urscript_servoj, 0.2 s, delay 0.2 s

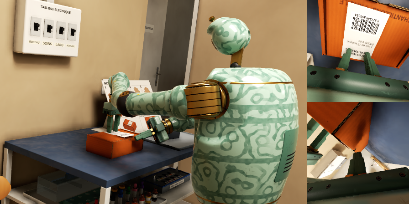R joints 52 45 -70 123 -153 29 -43, 455 -9 955, 45 82 -35, -61 0 -79, 0. L joints 83 -5 -60 50 100 -125 -89, 590 -6 963, 4 0 -100, 0 100 0, 33. Torso joints 314. Base. Camera -373 1201 1317, 53 -84 -14, -83 -55 12
servoj([0.9004, 0.7909, -1.2289, 2.1385, -2.6639, 0.5133, -0.7569]) # right
rq_move(255) # right
servoj([1.4417, -0.0927, -1.0532, 0.8709, 1.7429, -2.1896, -1.5454]) # left
rq_move(177) # left
set_torso([0.314])
set_base([0.000, 0.000, 0.0000])

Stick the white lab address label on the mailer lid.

servoj([0.9213, 0.7787, -1.2653, 2.0742, -2.5990, 0.4548, -0.7861]) # right
servoj([1.4352, -0.0950, -1.0578, 0.8635, 1.7344, -2.1834, -1.5523]) # left
set_base([0.000, 0.000, 0.0001])
